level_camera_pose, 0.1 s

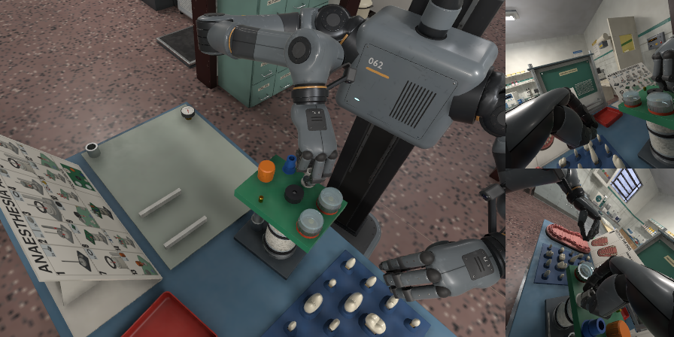R 151 482 392, -2 100 -8, 16 -7 -98, 8, tips 17 34 123, 25 59 124, 6 59 124, -14 43 56. L 260 487 201, -55 82 15, 77 44 46, 0, tips 15 -38 123, 24 -49 124, 6 -50 124, -13 -51 121. Base. Camera 723, 6 77 63, 100 -7 0
R538620348498600492516493402008t500500500i500500500m500500500r500500500 L565622300445582515577544546000t500500500i500500500m500500500r500500500 B500500500

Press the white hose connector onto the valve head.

R538621348498600492516493402000t500499500i500501500m500501500 Lt500497500i500497500m500500499r499499500
